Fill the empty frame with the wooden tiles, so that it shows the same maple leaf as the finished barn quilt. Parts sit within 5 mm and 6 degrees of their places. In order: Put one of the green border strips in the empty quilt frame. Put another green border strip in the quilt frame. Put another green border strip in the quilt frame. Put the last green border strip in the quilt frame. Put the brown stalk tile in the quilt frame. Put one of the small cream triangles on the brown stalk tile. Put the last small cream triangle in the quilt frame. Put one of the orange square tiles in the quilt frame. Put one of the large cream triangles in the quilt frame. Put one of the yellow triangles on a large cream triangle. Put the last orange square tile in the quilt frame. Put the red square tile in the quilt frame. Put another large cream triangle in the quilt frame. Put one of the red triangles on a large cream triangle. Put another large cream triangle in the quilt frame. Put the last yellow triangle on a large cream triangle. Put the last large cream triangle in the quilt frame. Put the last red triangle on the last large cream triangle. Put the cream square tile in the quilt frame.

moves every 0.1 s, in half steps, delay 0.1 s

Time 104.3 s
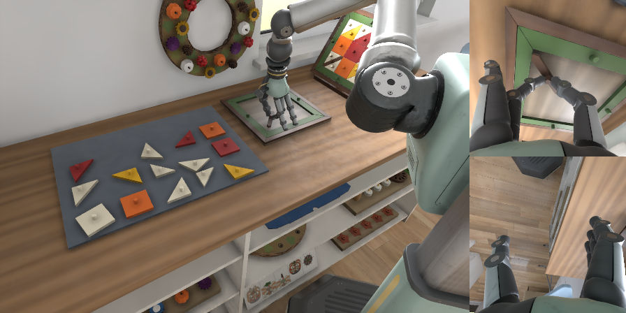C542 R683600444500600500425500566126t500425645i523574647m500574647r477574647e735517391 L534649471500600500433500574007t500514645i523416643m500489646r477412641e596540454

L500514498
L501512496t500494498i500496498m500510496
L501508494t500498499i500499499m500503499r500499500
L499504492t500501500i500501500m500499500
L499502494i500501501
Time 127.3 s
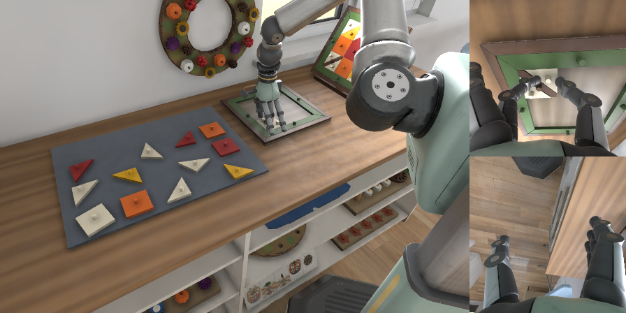C542 R683600445500600500425500566126t500425645i523574647m500574647r477574647e735517391 L527653471500600500459500591023t500521645i523400631m500481647r477400631e582532453

L501478496r500498499
L495466491i500499499
L484458482
L461466459e479476487
L438478434e458484495
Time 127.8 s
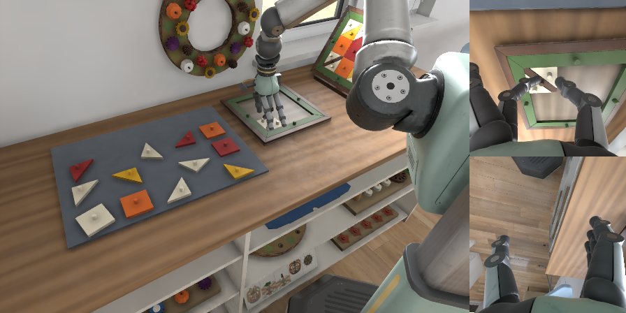C542 R683601445500600500425500566126t500425645i523574647m500574647r477574647e735517391 L525645468500600500460500591023t500521645i523398629m500481647r477397629e582528450

L420490415500500500500e439492500
L411496408e427500503
L411498408e419504500
L411500404500500502500e414506495
L411500404
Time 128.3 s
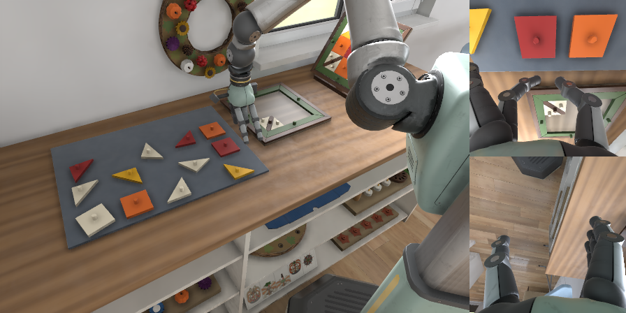C542 R683601445500600500425500566126t500425645i523574647m500574647r477574647e736517391 L503643445501600500459500591023t500521645i523398629m500481647r477397629e565526449

L411498404
L411498406
L411498406
L411498404
L413498406e405516454
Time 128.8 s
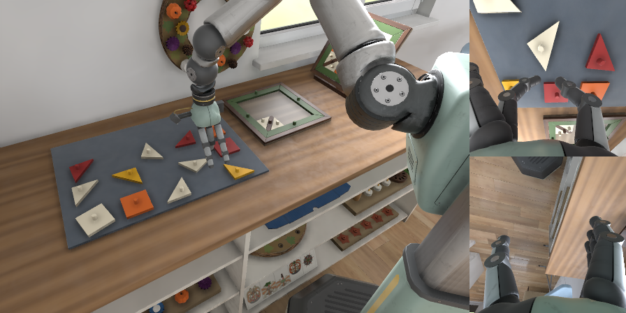C542 R683600445500600500425500567126t500425645i523574647m500574647r477574647e735517391 L479644419500600500460500591023t500521645i523398629m500481647r477397629e539530444

L411498404
L411500404
L411500404
L415500409
L420504413502500502500
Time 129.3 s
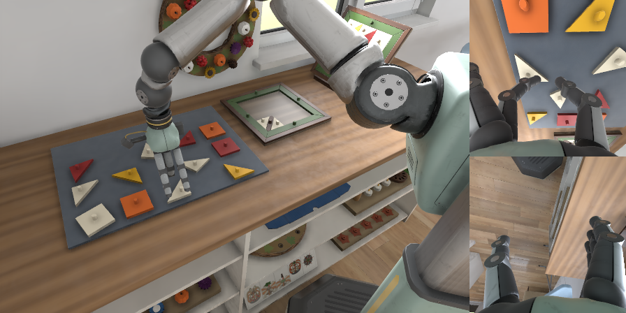C542 R683600444500600500425500566126t500425645i523574647m500574647r477574647e736517391 L455644394501600500460501591023t500521645i523398629m500481647r477397629e514536429

L427508420
L443510438
L459510457
L479508475
L492504487
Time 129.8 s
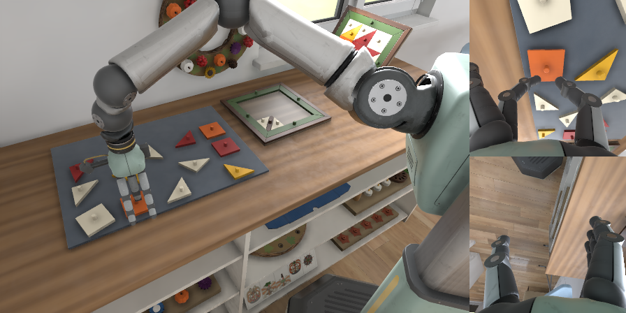C542 R683600444500600500425500567126t500425645i523574647m500574647r477574647e736517391 L439646377500600500460500592023t500521645i523398629m500481647r477397629e499545413

hold
hold
hold
hold
hold
L500508498
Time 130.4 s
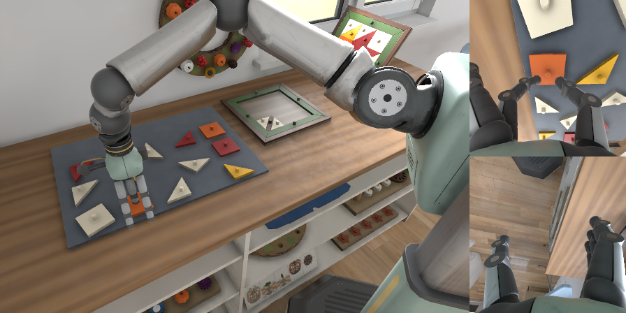C542 R683600445500600500425500566126t500425645i523574647m500574647r477574647e736517391 L439647376500600500460500591023t500521645i523398629m500481647r477397629e498546412

L500516498
L502522496
L502522498
L500518498
L500510498t500499500m500502500
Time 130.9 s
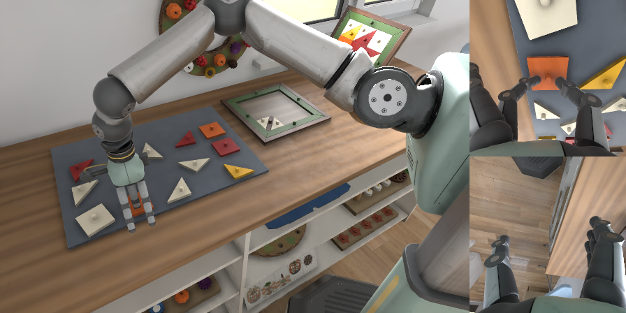C542 R683600445500600500425500566126t500425645i523574647m500574647r477574647e736517391 L439652376500600500460500591023t500521645i523398629m500481647r477397629e497549412

L502504498t500495500m500505500
L502502498
Lm500505500
Lt500495500m500505500
Lt500496500m500505500
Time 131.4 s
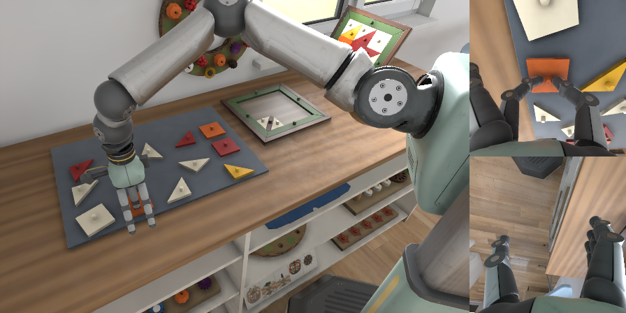C542 R683600444500600500425500566126t500425645i523574647m500574647r477574647e736517391 L439653376500600500460500591014t500517645i523398629m500486647r477397629e496549411

Lt500496500m500505500
Lt500501500m500505500
Lt500498499m500504498
Lt500494497i500504503m500508496r500503502
Lt500490496i500506505m500512494r500506505
Li500506505r500506505
Lt500492497i500506505r500506505
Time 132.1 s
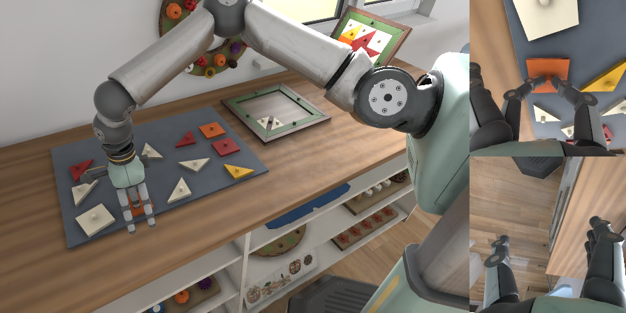C542 R683600445500600500425500566126t500425645i523574647m500574647r477574647e736517391 L439653376500600500460500591008t500515644i523400631m500489646r477400631e496549411

L502498498i500506505r500506505
L502488498i500507505r500507505
L502478498i500507504r500507505
L508464503i500507504
L517456512i500507504r500505503e520468515
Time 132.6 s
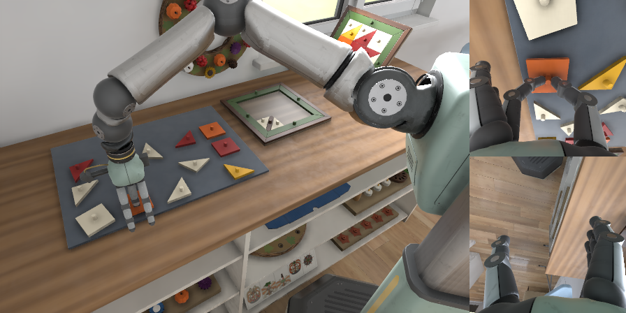C542 R683600445500600500425500566126t500425645i523574647m500574647r477574647e736517391 L439651376500600500460500591007t500514644i523410638m500489646r477409639e497548412

L540462533i500507504e536458533
L564476554i500507504r500503502
L582488571i500507503r500503502
L589494578
L591498580r500501500
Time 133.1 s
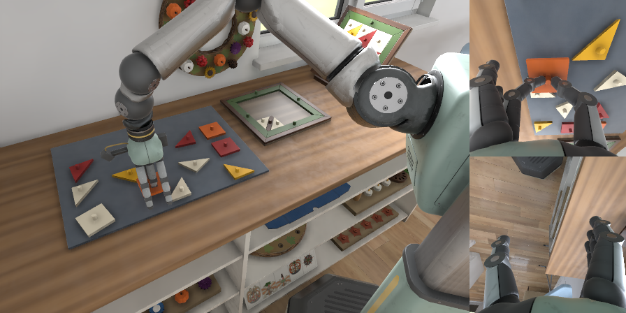C542 R683600444500600500425500567126t500425645i523574647m500574647r477574647e735517391 L451644388499600500460499591007t500514644i523419644m500489646r477414642e508538423

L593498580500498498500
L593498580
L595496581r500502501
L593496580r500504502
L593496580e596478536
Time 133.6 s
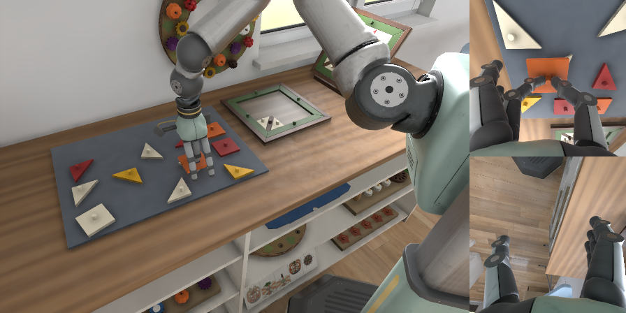C542 R683600445500600500425500566126t500425645i523574647m500574647r477574647e735517391 L476644411499600500459499591007t500514644i523422645m500489646r477416642e531531440

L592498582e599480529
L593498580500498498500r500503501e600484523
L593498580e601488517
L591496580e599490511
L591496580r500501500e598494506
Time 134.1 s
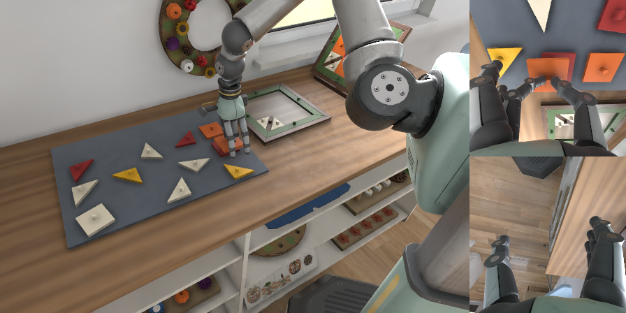C542 R683601445500600500425500566126t500425645i523574647m500574647r477574647e735517391 L498644431500600500458500591007t500514644i523422645m500490646r477421645e558527448

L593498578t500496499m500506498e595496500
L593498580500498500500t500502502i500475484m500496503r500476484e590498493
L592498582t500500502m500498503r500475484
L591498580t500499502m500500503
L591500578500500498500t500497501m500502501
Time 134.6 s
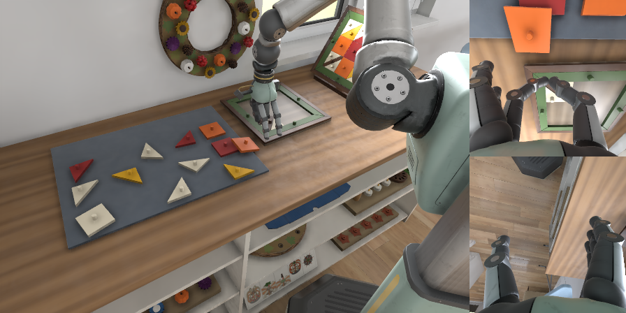C542 R683601445500600500425500566126t500425645i523574647m500574647r477574647e735517391 L524644457499600500457500590000t500511644i523406636m500494645r477406636e584526448

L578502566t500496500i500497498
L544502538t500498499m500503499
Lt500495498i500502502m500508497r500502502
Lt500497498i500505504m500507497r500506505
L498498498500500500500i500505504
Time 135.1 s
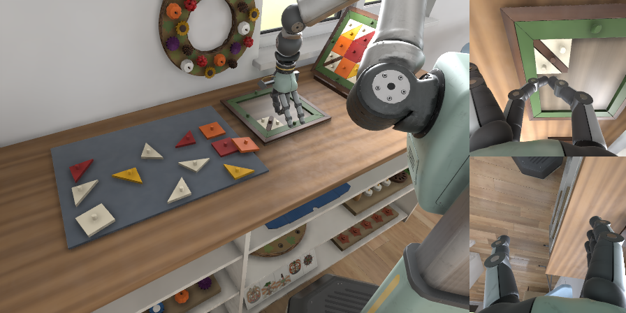C542 R683601445500600500425500566126t500425645i523574647m500574647r477574647e735517391 L540645471499600500457500590000t500509645i523397629m500495647r477398629e595527447

L497498494500500502500t500500499i500502502m500501498r500503503
L490498485499500504500t500506500i500498498m500493500r500498498
L470498464497500508500t500511500i500496497m500486500r500495496
L449498443495498511500
L436498429492498515500i500496496r500497497
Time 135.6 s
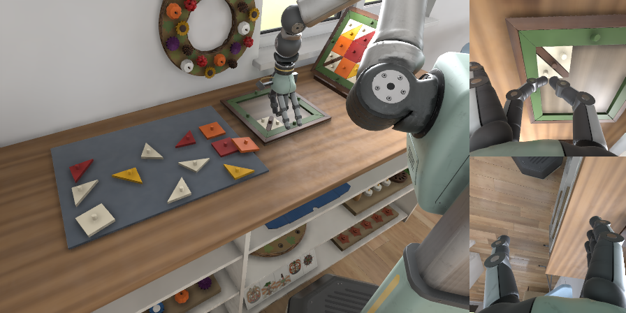C542 R683601445500600500425500567126t500425645i523574647m500574647r477574647e735517391 L537645467496600498457500590005t500513645i523401632m500490646r477401632e596528447

L427500420492498519500i500497498m500495500
L429502421492498519500t500502500e496518514
L437504427492498517500i500498498e490518515
L451508443492498513500i500499499r500498498e490520517
L465510459495498511500e492520515
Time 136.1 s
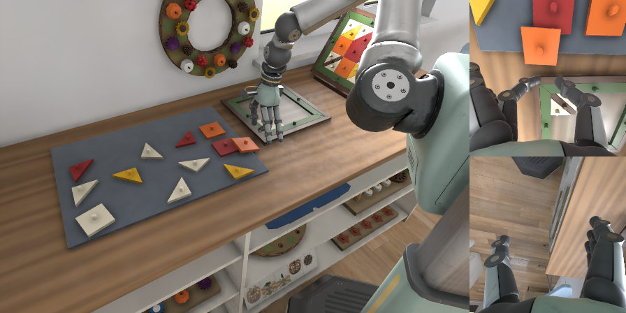C542 R683601444500600500425500566126t500425645i523574647m500574647r477574647e735517391 L521645449483598492455500589022t500520645i523398630m500481646r477401633e594532450

L479508475r500498498e497516512
L492506487r500495496e499512508
Le501506504
L500500498
hold
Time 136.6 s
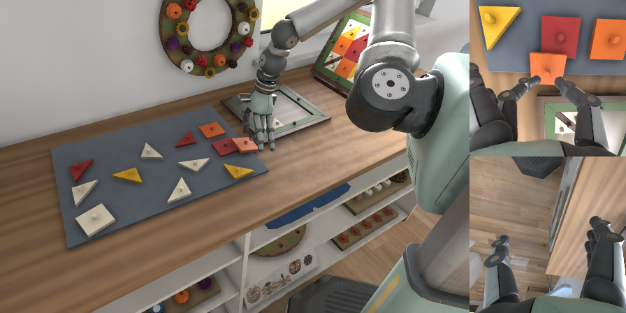C542 R683601445500600500425500567126t500425645i523574647m500574647r477574647e735517391 L514647441477597488454500589022t500521645i523397629m500481646r477401632e592535453

Lr500498498
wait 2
L497506496r500498498
L495514493500500498500r500497497
L493520493501500496500
L493520493
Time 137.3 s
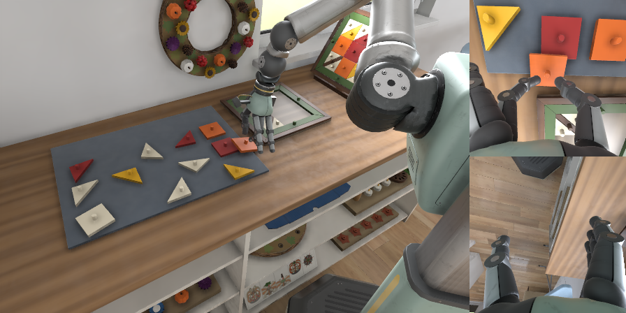C542 R683601444500600500425500566126t500425645i523574647m500574647r477574647e735517391 L513649441477597488454500589022t500521645i523397629m500481646r477400631e591536454

L495516495
L498508498500500500500t500499500m500501500r500498498
L500504498t500495500m500504500
hold
Lm500504500
